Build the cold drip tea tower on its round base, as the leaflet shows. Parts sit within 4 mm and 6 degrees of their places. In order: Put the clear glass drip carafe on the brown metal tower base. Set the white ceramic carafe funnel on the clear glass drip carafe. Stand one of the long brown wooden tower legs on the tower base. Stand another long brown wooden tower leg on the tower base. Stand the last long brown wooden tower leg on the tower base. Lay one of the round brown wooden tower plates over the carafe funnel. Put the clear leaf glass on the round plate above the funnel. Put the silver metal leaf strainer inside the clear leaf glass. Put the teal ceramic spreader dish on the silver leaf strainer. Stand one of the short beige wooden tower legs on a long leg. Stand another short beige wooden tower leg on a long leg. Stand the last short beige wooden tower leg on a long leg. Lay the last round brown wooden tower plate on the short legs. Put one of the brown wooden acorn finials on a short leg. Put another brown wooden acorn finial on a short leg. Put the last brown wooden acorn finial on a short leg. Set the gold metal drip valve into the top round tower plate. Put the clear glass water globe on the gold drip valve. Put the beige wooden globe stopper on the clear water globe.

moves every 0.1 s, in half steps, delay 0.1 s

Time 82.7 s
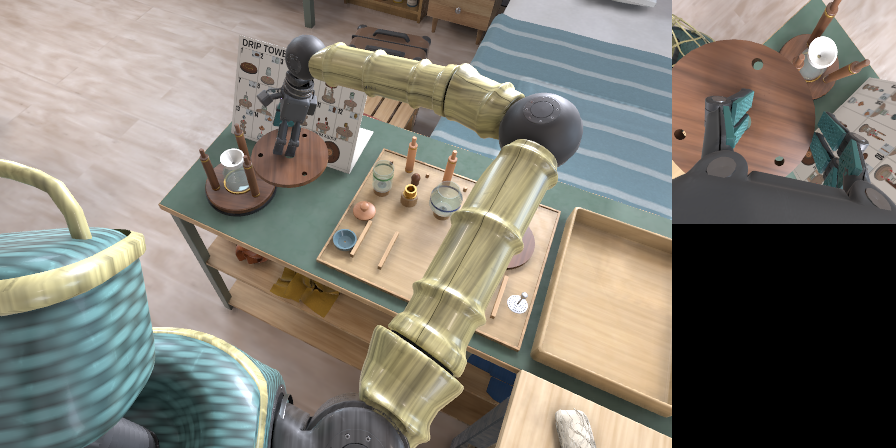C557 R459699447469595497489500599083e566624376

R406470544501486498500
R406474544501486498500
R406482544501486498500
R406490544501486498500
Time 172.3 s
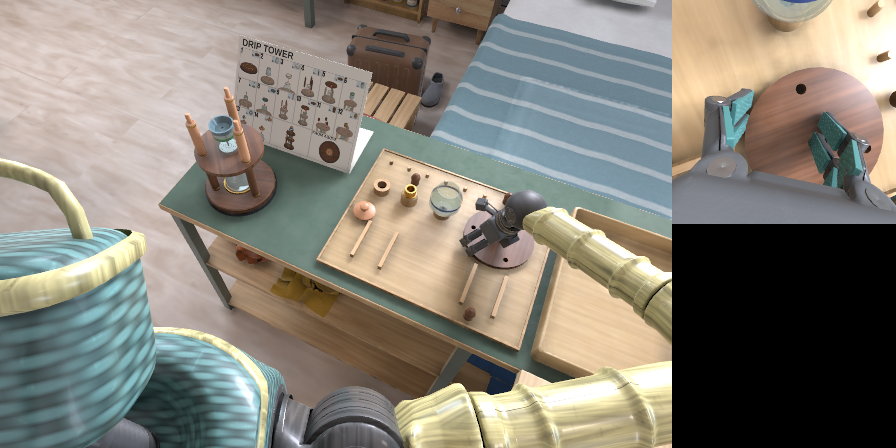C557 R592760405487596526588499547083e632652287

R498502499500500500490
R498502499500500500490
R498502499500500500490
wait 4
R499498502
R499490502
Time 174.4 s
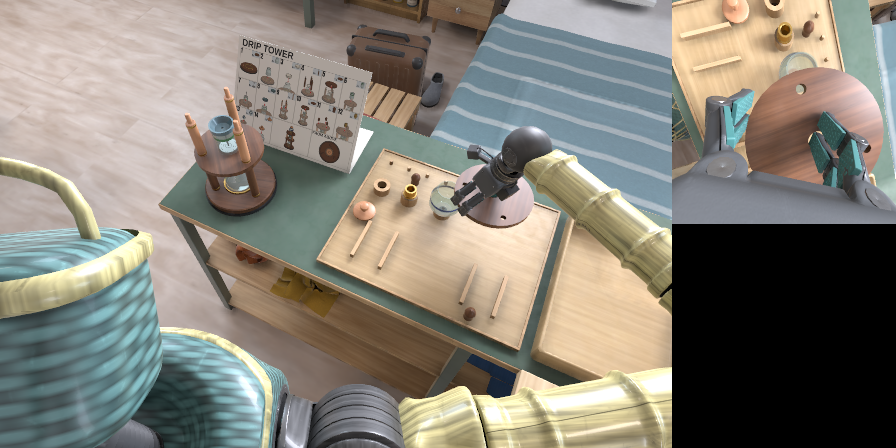C557 R572713409485596524584499554083e631643288

R398458521502486501500e480452564
R400458523502486501500
R403456523502486501500
R403458523499488502500
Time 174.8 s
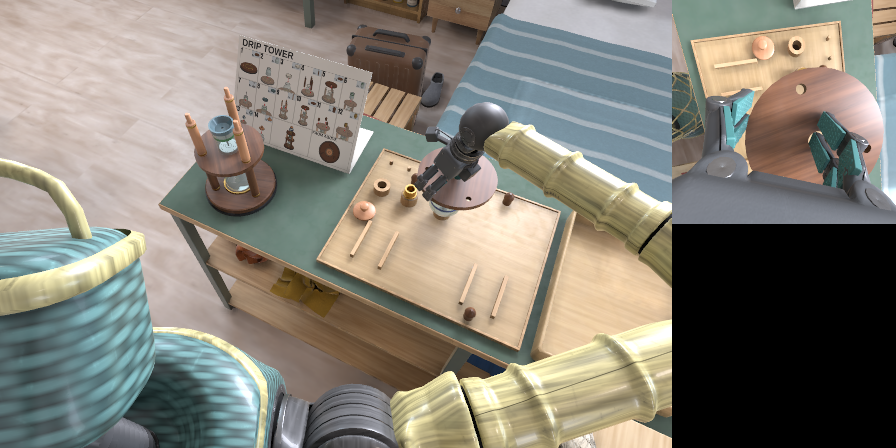C557 R552705414483596523579499562083e627634299

R403458523500488500500
R400456523502486501500
R398456521502486501500
R400456523500488500500
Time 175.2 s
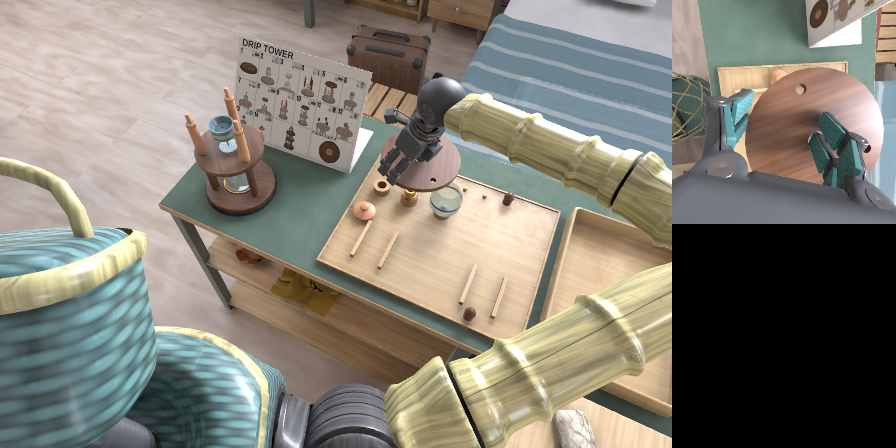C557 R528695420480596521571500570083e616618318

R400458523500488500500
R400458523502488501500
R403456523502486501500
R403454523502486501500e441464560
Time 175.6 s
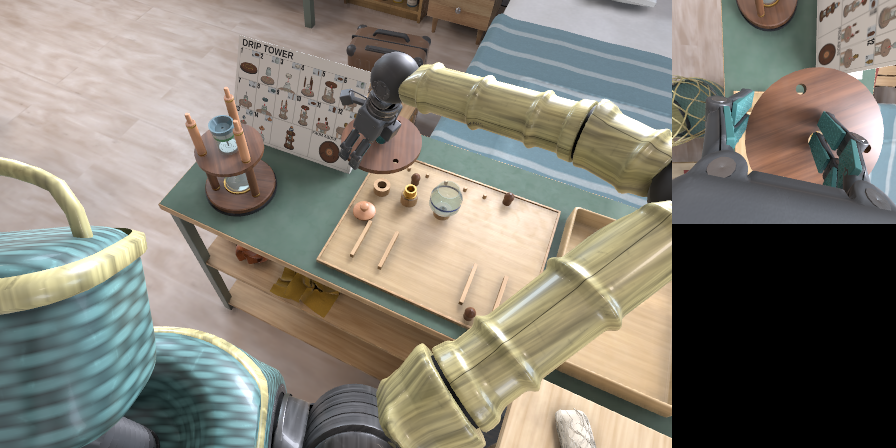C557 R506685425478596518564500577083e604607333

R400458523500488500500e438468561
R400458523500488500500
R401458524503488500500
R400456523503486500500
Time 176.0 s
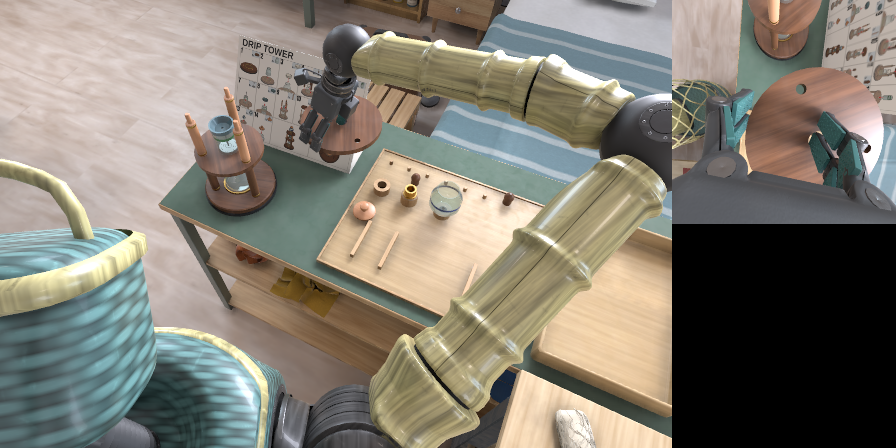C557 R484676430476596516557500582083e589599346

R400458523502486501500
R400460523502488501500
R400464523502488501500
R400466523502488501500
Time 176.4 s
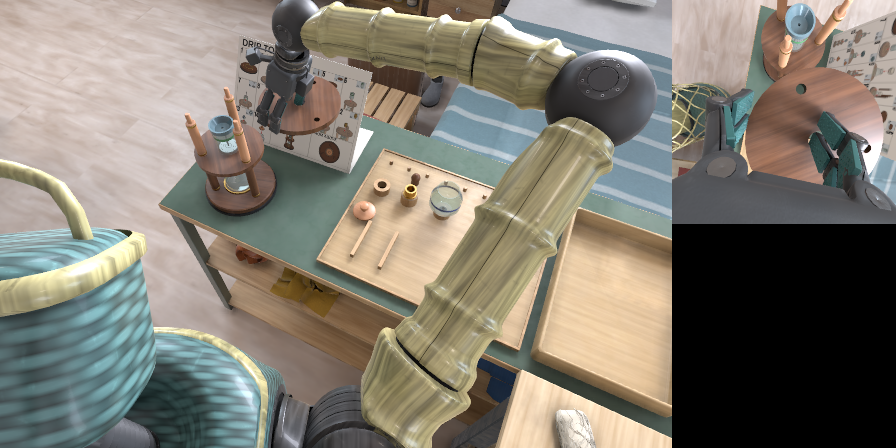C557 R461668435475596514548500588083e572594357

R397468523502486501500
R396472525500486500500
R396480525500488500500
R396488525502488501500
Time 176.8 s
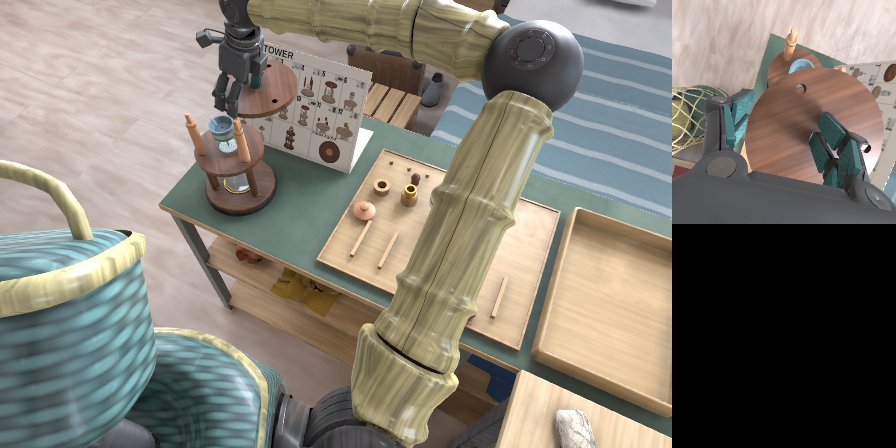C557 R438662441473596510539501592082e553592368

R400502523503488500500
R409514521503490500500
R432534516502492501500
R458550509
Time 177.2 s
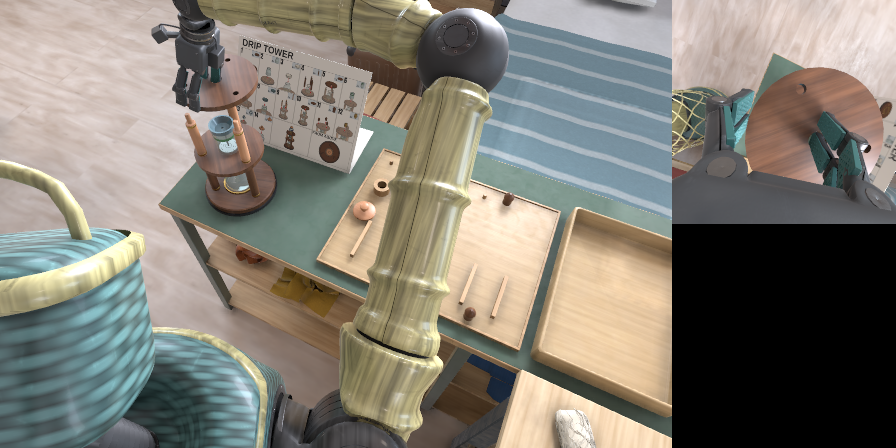C557 R419665445473596508531501595082e536595377

R483554504
R497548500
R501538498
R501528498
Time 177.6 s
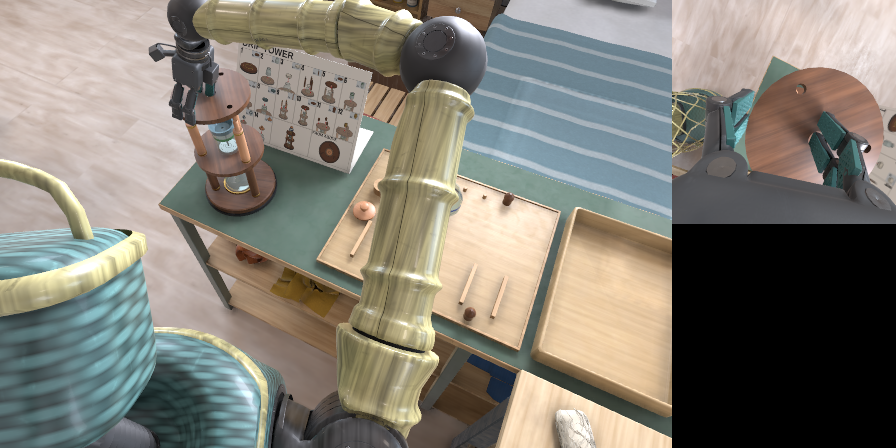C557 R416676445472596508531501595082e534600380

R503516500
R503508500
hold
hold
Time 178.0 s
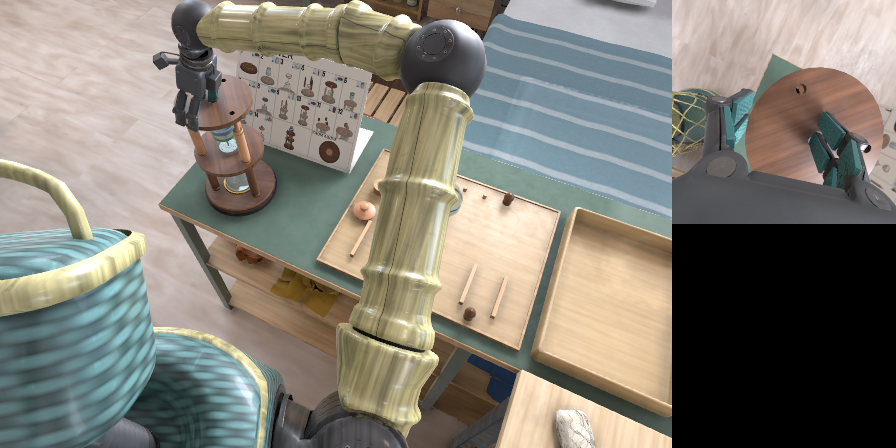C557 R417679446472596508531501595082e534601380

hold
hold
hold
R501498498
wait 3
R500504497503498500500
R501508496
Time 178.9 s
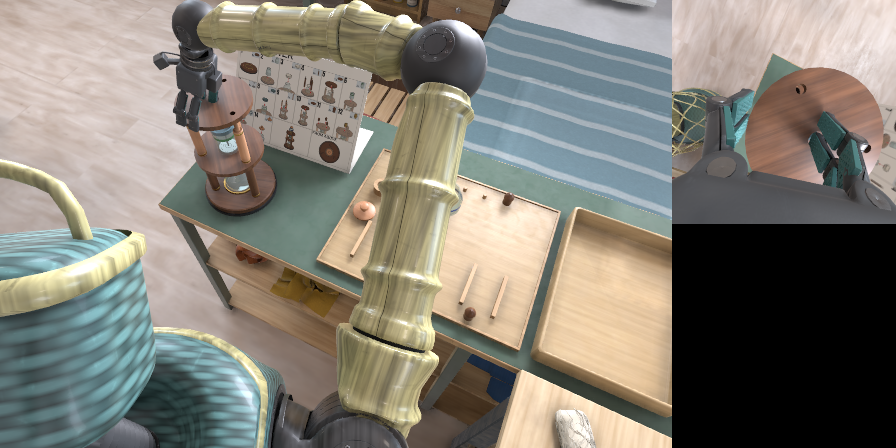C557 R417679445472596509531500595082e534601380

R501514496500498500500
R501518498
R500516500
R500510500
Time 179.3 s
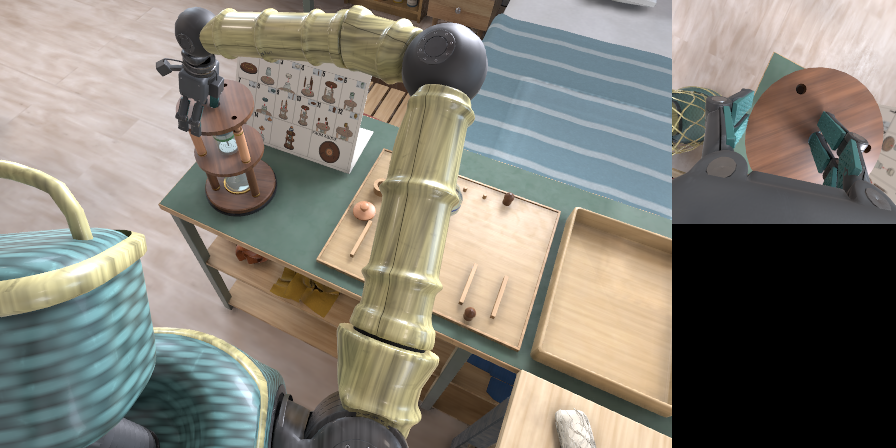C557 R417683445472596508529500596082e535603381

hold
hold
hold
R498504499
R498508499
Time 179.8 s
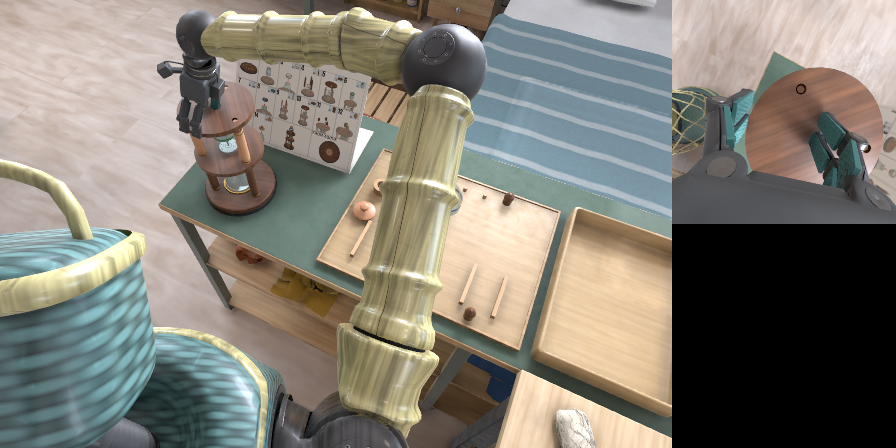C557 R417684445472596508529500596082e535603381

R500516500
R500520500
R500518500
R500510500
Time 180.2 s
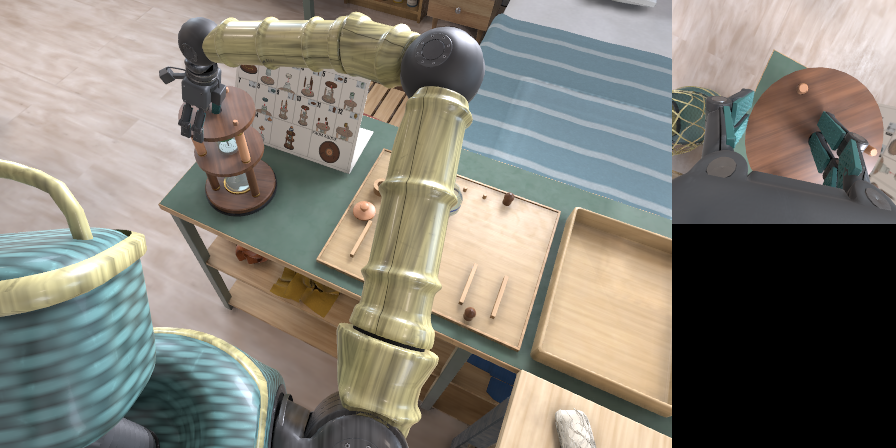C557 R417688445472596508529500596082e535605382

R498504499
hold
hold
hold
R500500500499500502510
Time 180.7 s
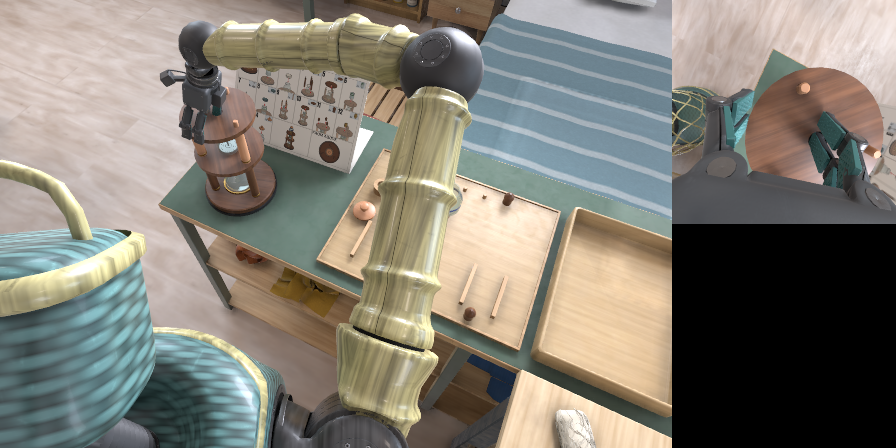C557 R417689445472596509529499596082e535605382

R498500499499500502507
hold
R500500500
R500498500
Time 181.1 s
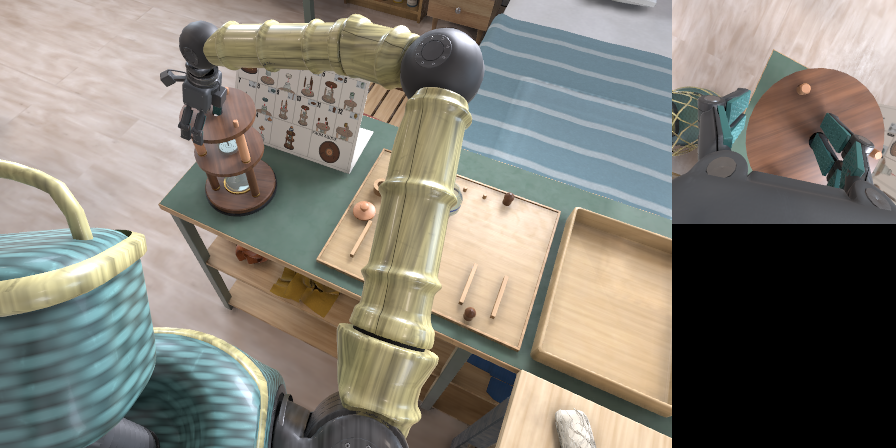C557 R417689445472595509529500596090e535605382

R500494500
R500484500
R501470498
R507456498498502499500
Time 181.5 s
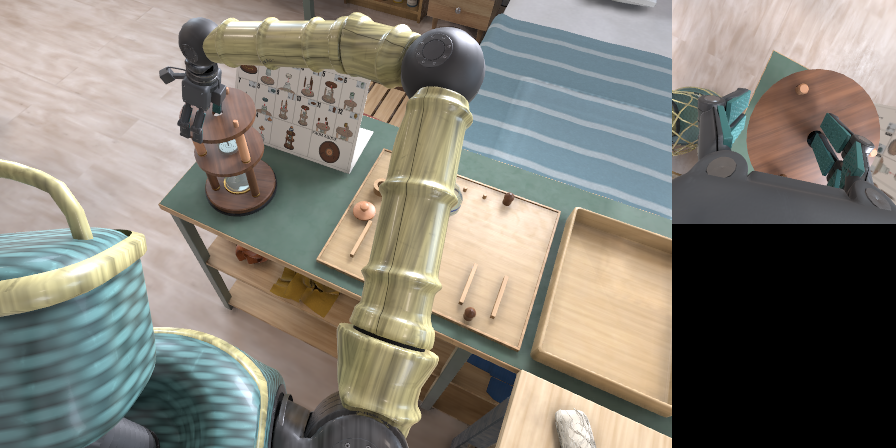C557 R417685445471595509529500596090e535604381

R518444500498506499500
R541446504498514499497
R570462507497524497500e540464468
R590480508495530496495
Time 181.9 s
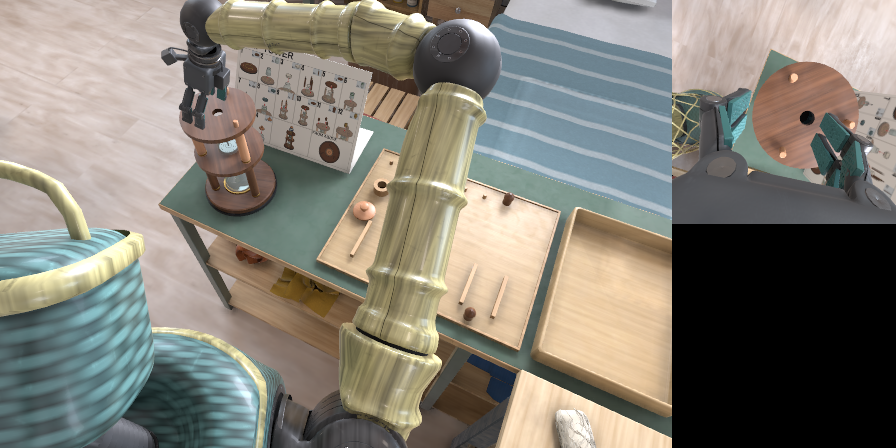C557 R426675446474596510540501592087e541597376

R600496508494532495500
R604510510493534496500
R604520510495536496497
R601530507494536495494
